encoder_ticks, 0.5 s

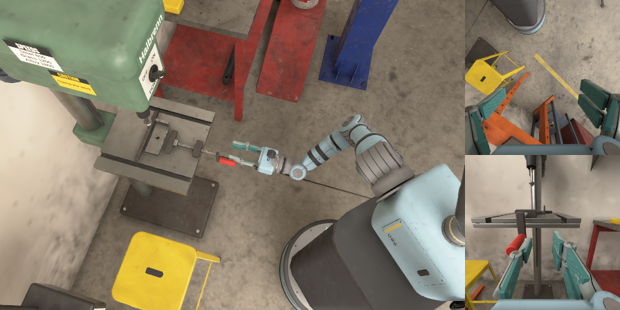R joints -35 32 91 -88 -56 -46, 265 -542 916, 70 -71 2, -71 -70 0, 38. L joints 101 0 14 0 -115 0, 550 211 1216, 0 0 -100, 0 100 0, 120. Torso joints 418. Camera 508 -101 2156, -17 -33 -93, -88 47 0
1647,2409,3085,1045,1416,1523,38,3199,2048,2203,2048,742,2048,120,418

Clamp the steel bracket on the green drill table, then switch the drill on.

1673,2402,3291,1204,1404,1244,38,3183,2049,2239,2048,723,2048,120,418
